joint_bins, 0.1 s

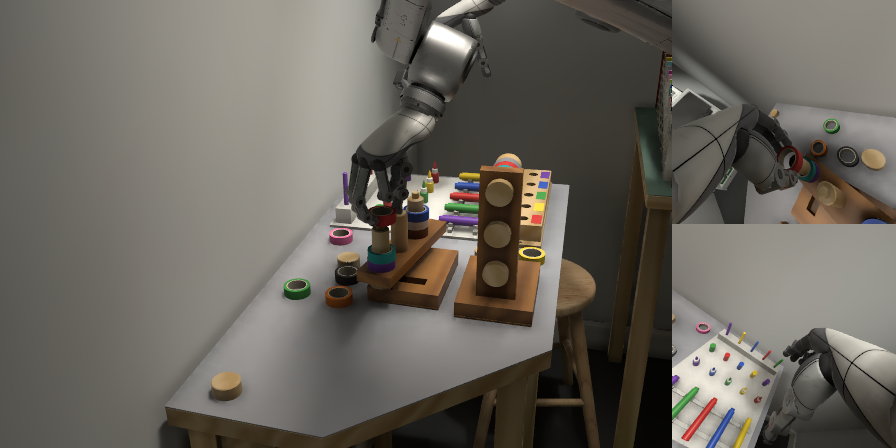R joints 50 74 -20 118 -110 92 -134, 546 -293 245, 0 0 -100, 100 0 0, 104, tips 9 -10 133, 25 112 135, 7 113 135, -11 113 131. L joints 113 44 -111 104 -96 83 -45, 573 142 144, 0 0 -100, -57 -82 0, 34, tips 14 -24 134, 26 -75 135, 7 -74 136, -12 -47 60. Torso joints 659. Base. Camera 317 1044 558, 31 -85 -42, -95 -32 -5

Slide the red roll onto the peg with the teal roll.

128 128 128 128 128 128 128 255 128 128 128 128 128 128 128 128 128 128 128 128 125 127 127 127 126 126 129 47 128 128 128 128 128 128 128 128 128 128 128 128 128 128 128 128
